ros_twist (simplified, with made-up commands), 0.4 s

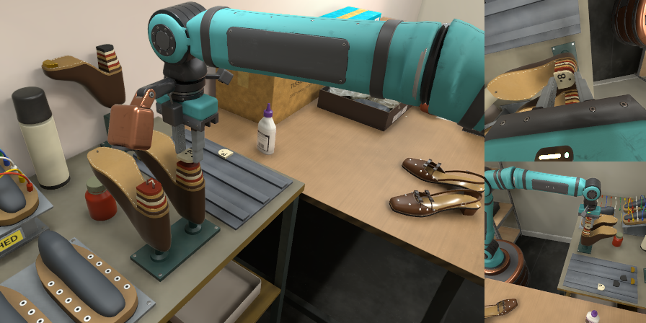R 790 -153 215, 0 0 -100, -96 29 0, 35. Base. Camera 489 389 622, 27 -77 -57, -93 -35 3

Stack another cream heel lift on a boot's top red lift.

twist: {linear: {x: 0.000, y: -0.001, z: -0.016}, angular: {x: 0.00, y: 0.00, z: 0.00}}
gripper: {position: 0.027}
cmd_vel: {linear: {x: 0.000, y: 0.000}, angular: {z: 0.000}}
